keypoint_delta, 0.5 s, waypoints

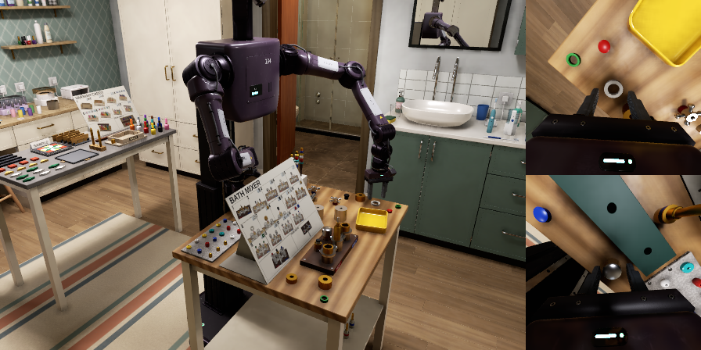R -114 787 1480, 0 100 0, 35 0 -94, 47. L 484 772 1555, 0 100 0, -97 0 -22, 53. Base. Camera 814, 0 40 92, 100 1 0

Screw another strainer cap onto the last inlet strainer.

R500500500507500482493500518 L500500500501501501501500501 B500500500
